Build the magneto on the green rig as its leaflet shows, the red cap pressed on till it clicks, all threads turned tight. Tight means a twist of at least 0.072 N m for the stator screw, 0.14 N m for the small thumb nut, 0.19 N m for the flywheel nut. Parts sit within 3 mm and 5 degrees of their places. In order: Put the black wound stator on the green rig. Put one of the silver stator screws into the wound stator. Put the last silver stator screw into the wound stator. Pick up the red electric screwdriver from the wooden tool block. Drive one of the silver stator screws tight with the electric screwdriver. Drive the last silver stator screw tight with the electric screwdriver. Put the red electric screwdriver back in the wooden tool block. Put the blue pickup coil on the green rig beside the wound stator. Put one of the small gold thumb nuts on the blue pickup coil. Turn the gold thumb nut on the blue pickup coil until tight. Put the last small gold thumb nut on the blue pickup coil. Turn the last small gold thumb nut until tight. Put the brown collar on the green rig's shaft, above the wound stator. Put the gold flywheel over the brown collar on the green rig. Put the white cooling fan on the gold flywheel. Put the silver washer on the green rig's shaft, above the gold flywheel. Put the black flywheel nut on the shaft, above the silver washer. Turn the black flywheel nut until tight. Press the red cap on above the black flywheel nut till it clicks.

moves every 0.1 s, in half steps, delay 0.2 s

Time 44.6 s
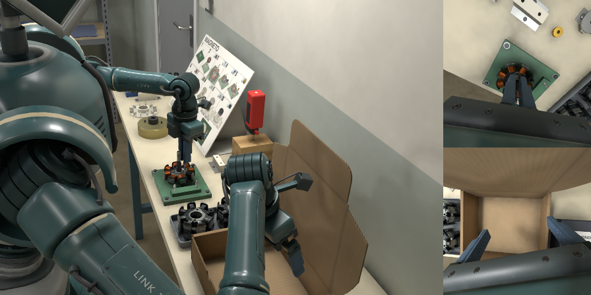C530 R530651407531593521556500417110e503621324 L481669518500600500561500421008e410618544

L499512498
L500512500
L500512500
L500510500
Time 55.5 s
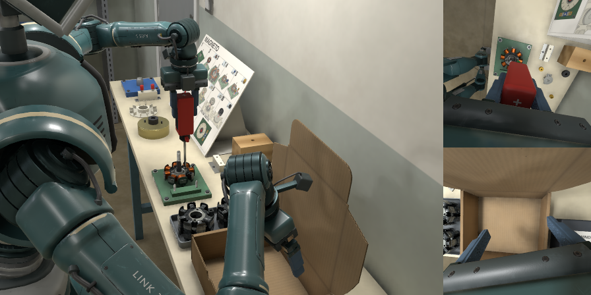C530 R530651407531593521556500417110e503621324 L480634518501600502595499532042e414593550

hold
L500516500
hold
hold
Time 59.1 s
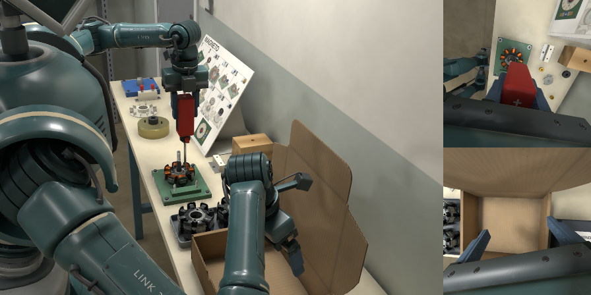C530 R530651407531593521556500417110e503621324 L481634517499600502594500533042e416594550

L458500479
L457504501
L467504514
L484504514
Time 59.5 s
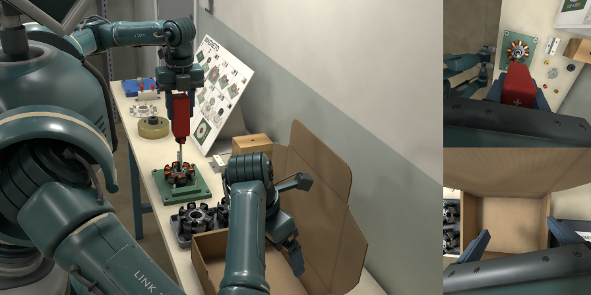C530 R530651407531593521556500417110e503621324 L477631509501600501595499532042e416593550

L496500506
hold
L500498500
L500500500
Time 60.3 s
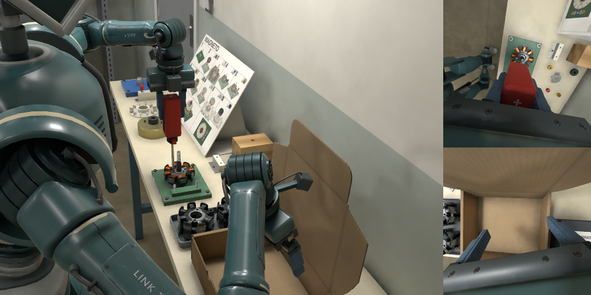C530 R530651407531593521556500417110e503621324 L472633512501600501595499532042e410592550

L500518500
L500520500
L501518502
L501516502
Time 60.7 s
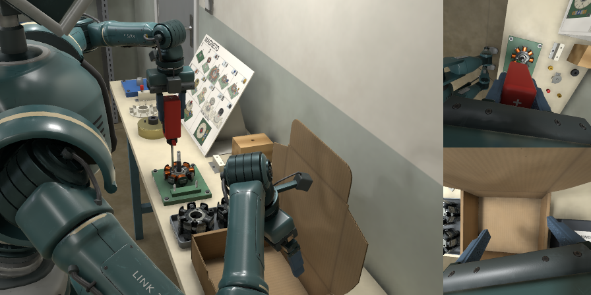C530 R529651407531593521556500417110e503621324 L472633511501600501595499532042e410592550

hold
hold
hold
hold
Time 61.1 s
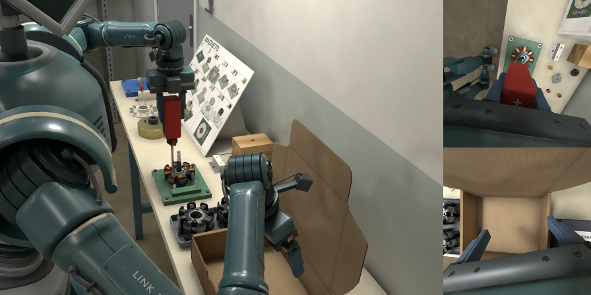C530 R530651407531593521556500417110e503621324 L472634511500600501595499532042e410592550

hold
hold
hold
hold
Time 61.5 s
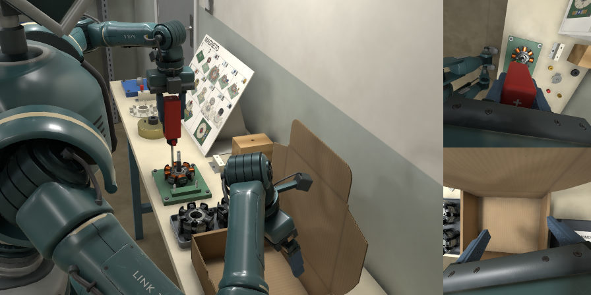C530 R530651407531593521556500417110e503621324 L472634511500600501595499532042e410592550

L501514502
L500516500
hold
hold
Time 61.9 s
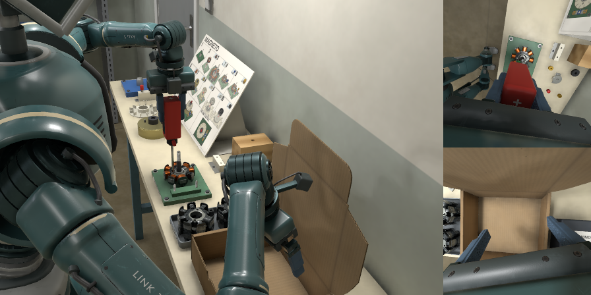C530 R530651407531593521556500417110e503621324 L472634512500600501595499532042e409592550

L501514502
hold
L501514502
hold
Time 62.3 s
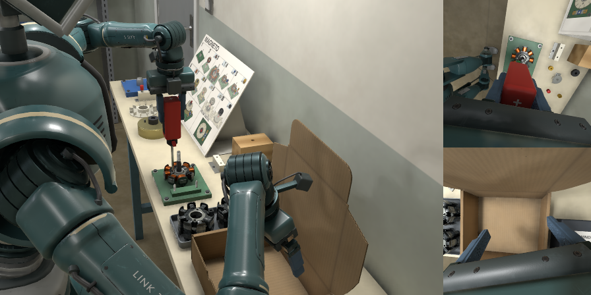C530 R530651407531593521556500417110e503621324 L472634512501600501595499532042e409593550

L500516500
hold
hold
L501514502
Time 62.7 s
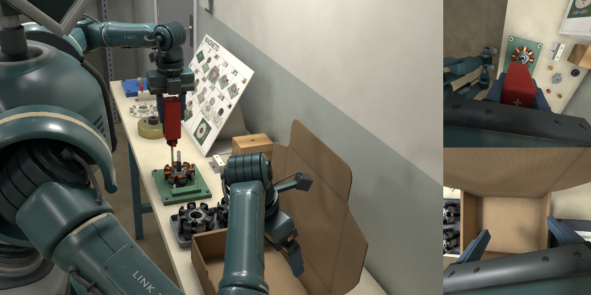C530 R530651407531593521556500417110e503621324 L472634511501600501595499532042e409593550

hold
hold
L500514500
hold
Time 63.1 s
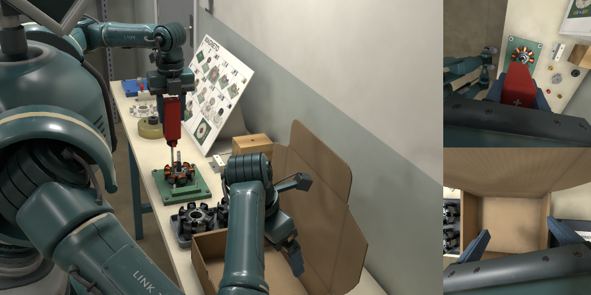C530 R530651407531593521556500417110e503621324 L472635512500600501594499533042e409593550

hold
L501516502
hold
hold
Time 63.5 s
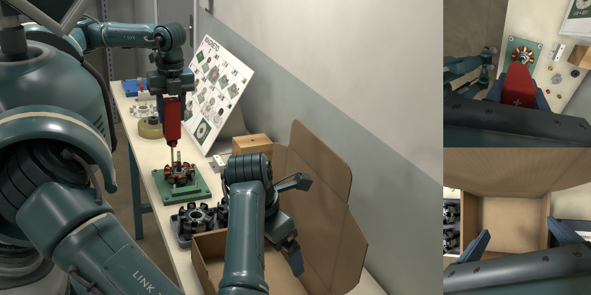C530 R530651407531593521556500417110e503621324 L472635512501600501594499534042e409593550

L500514500
hold
hold
hold
L500516500
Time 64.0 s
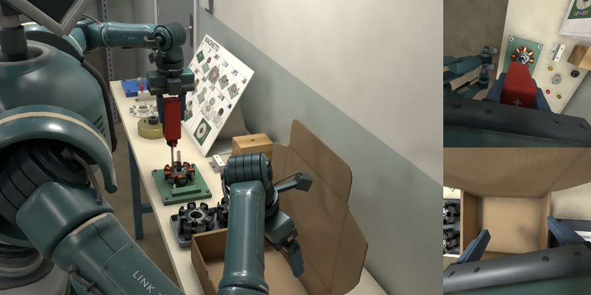C530 R530651407531593521556500417110e503621324 L472635512501600501594499534042e409593550

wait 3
L501514502
hold
hold
L500516500
hold
hold
L501514502
hold
hold
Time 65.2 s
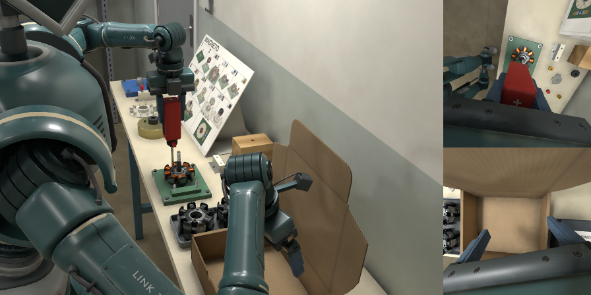C530 R530651407531593521556500417110e503621324 L472635511501600501594499533042e409593550

L508490499497502499500
L520468496492502497500
L549460498489502496500
L576462504488502492500
L591484528494500496500
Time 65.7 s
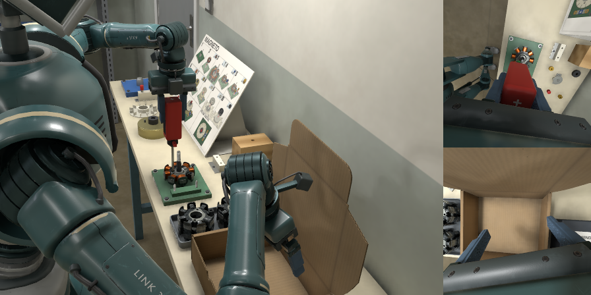C530 R530651407531593521556500417110e503621324 L474633512499600499595501533042e411593550

L597492552501500497500
L594492566505500498500
L591488574507500497500
L589486579508500499500
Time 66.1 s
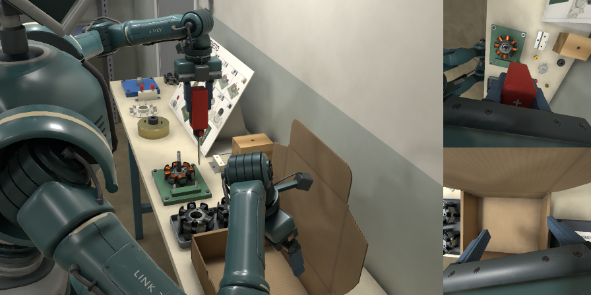C530 R530651407531593521556500417110e503621324 L492628517503600494595499532042e424594549

L589484579508500499500
L586482572507500501500
L580478563505500502500
L569478553505500502500
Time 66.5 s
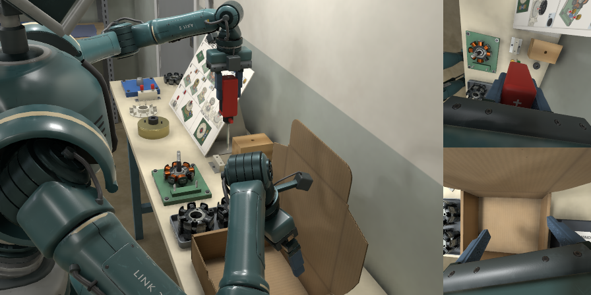C530 R530651407531593521556500417110e503621324 L511625533504600498595497531042e439593544

L557482545
L539494533503500501500
L526504524503500503500
L512504512
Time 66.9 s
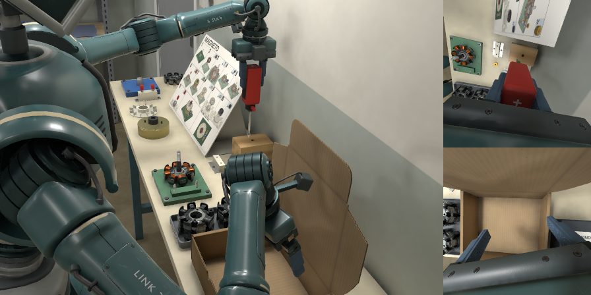C530 R530651407531593521556500417110e503621324 L527622545502600501595498531042e454588536

L503500503
hold
hold
L498508501
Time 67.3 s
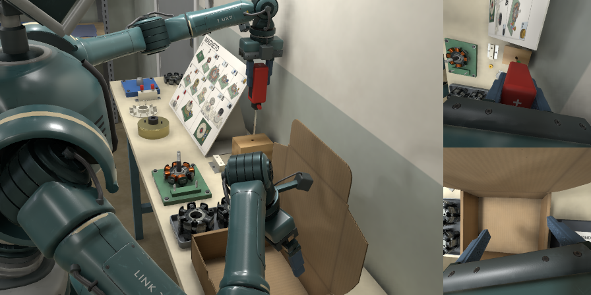C530 R530651407531593521556500417110e503621324 L530622548500600502595499531042e458586533

L496518502
L496520502
L500516500
L502516499
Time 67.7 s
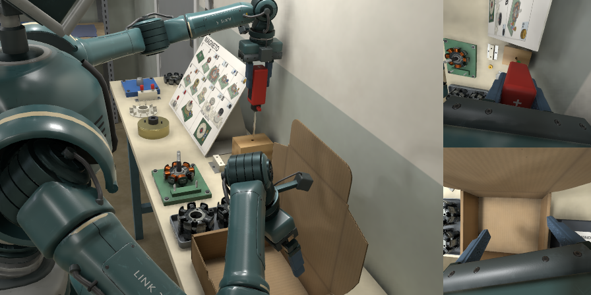C530 R530651407531593521556500417110e503621324 L530625548500600502595499531042e458587533

L499518498
L499528498
L500538500
L500548500
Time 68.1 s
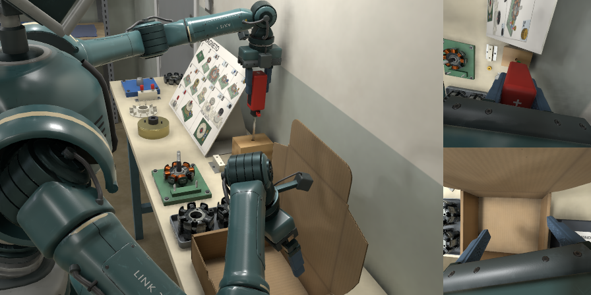C530 R530651407531593521556500417110e503621324 L530629548500600502595499531042e457589534

L500552500
L500544500
L500530500
L500514500
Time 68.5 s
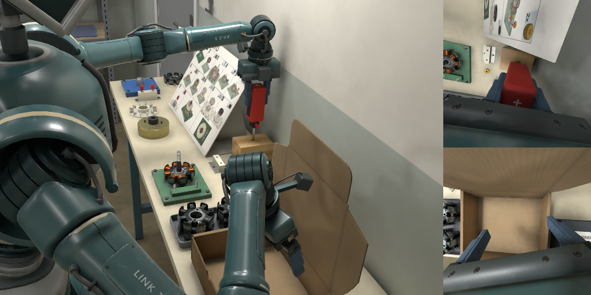C530 R530651407531593521556500417110e503621324 L530639548500600502595499531042e456594534

L500504500
hold
hold
L500498500
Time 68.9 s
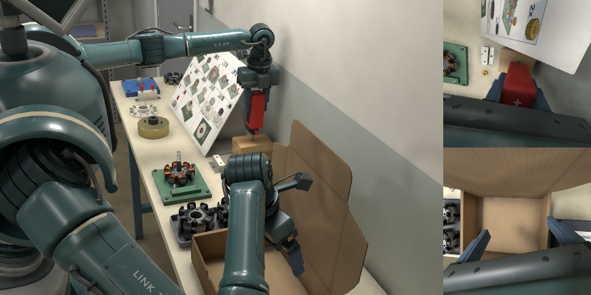C530 R530651407531593521556500417110e503621324 L530643548500600502595499531042e456596534

hold
hold
hold
L500500500500500500511
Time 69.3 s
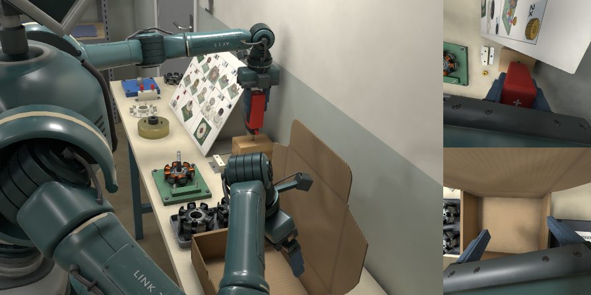C530 R530651407531593521556500417110e503621324 L530643548500600502595499531042e456596534

hold
hold
hold
L500492500
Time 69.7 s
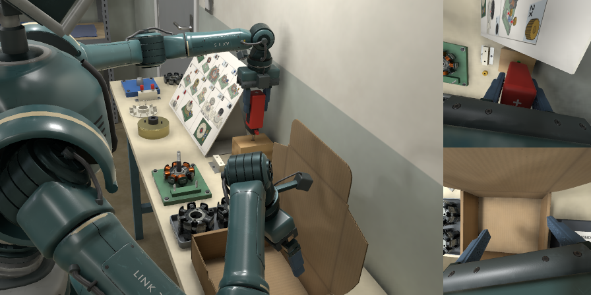C530 R530651407531593521556500417110e503621324 L530643548500600502595499531050e456596534

L500472500
L500448500
L500426500
L502424484500508500479
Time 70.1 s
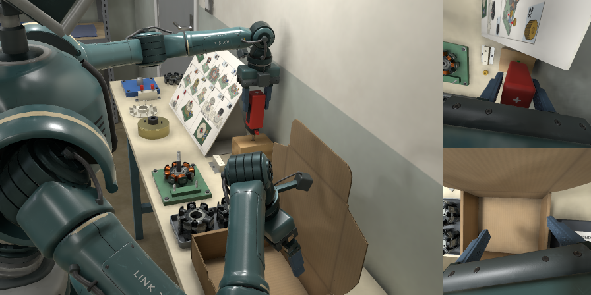C530 R530651407531593521556500417110e503621324 L530640548500600502595499531053e456595534

L503450446499526498500
L507488412498538496500
L511524395499540498500
L514548393498536501500
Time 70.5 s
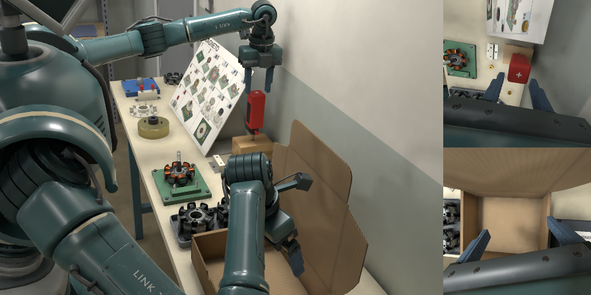C530 R530651407531593521556500417110e503621324 L530626543501600502597498523043e457589534

L518564396498532501500
L521572403498530501500
L524578409499528503500
L524580411499528503500
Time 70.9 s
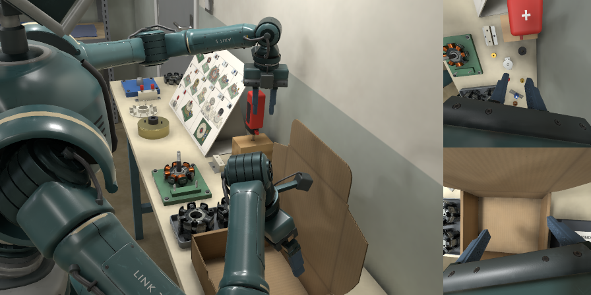C530 R530651407531593521556500417110e503621324 L533635521502600501600498496032e459595532

L526580410498528501500
L525578413498528501500
L522572416498526501500
L520562421500524500500
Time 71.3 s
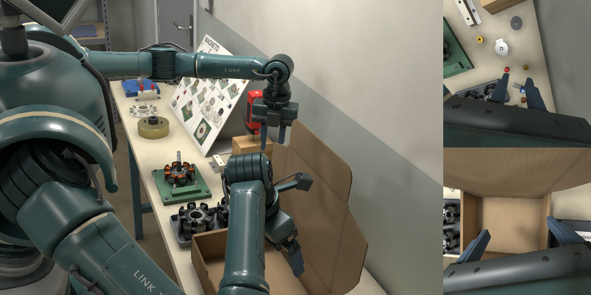C530 R530651407531593521556500417110e503621324 L538652501501600500597499475032e466603523

L518552431500522500500
L515544443500518500500
L510536458500512500500
L508524473500508500500
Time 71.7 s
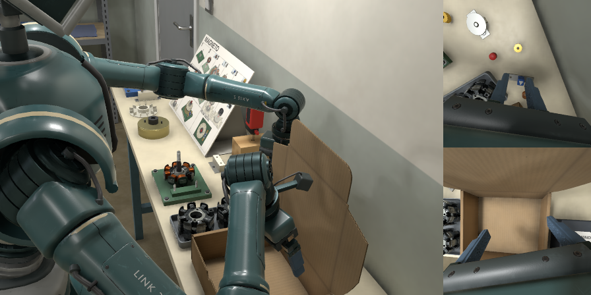C530 R530651407531593521556500417110e503621324 L543666484500600500590500457032e473609511

L505510487
hold
L500500500
hold
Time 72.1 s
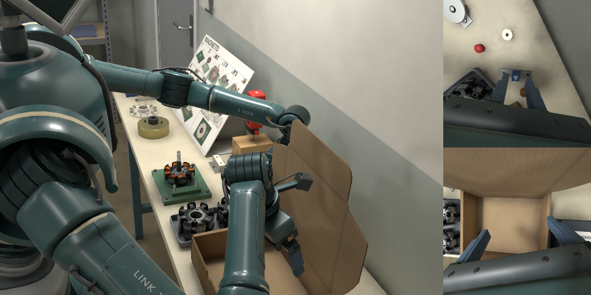C530 R530651407531593521556500417110e503621324 L545671478500600500587500451032e475611505

L497508499
L496526495500504500500
L494540496
L497540497500504500500
L499530498
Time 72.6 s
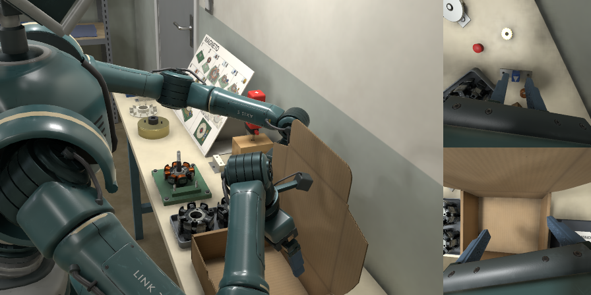C530 R530651407531593521556500417110e503621324 L544674478500600500587500451032e475612505

hold
L500502500
L501498502500500500477
hold
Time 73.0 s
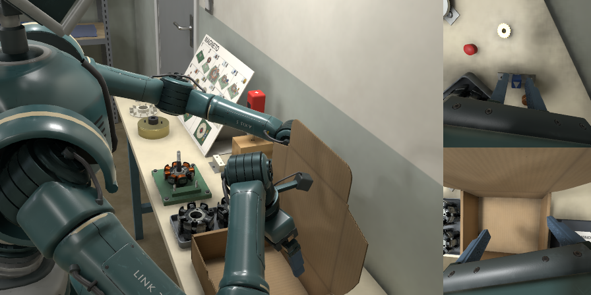C530 R530651407531593521556500417110e503621324 L544680477500600500586500449032e474615504

L500500500
hold
hold
hold
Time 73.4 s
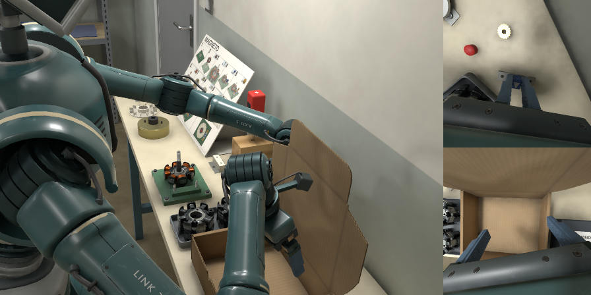C530 R530651407531593521556500417110e503621324 L544680477500600500586500449017e474614504

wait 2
L500484500
L498466505497504499500
L489454525496514495500
L477452543494524496500
L463446560494534496500
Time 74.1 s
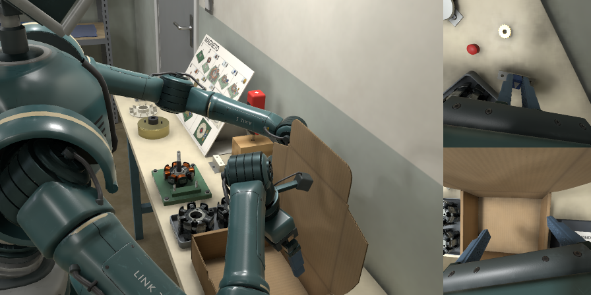C530 R530651407531593521556500417110e503621324 L544677477500600499585500448017e474613505

L451442567495542498500
L440448563497550499500
L437456550500556500500
L436470534501560502500
